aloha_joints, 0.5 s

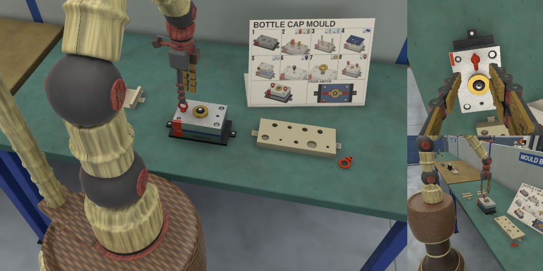R joints -22 0 34 105 0 40 94, 464 174 1027, 0 0 -100, 95 30 0, 46. Torso joints 277. Base. Camera -203 -402 1807, 53 40 -75, 59 -81 -2
[-0.378, 0.009, 0.587, 1.838, 0.002, 0.702, 1.645, 0.35, 0.277, 0.000, 0.000, 0.000]

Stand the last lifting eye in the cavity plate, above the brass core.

[-0.134, 0.016, 0.596, 1.834, -0.007, 0.664, 1.162, 0.35, 0.277, 0.000, 0.000, 0.000]
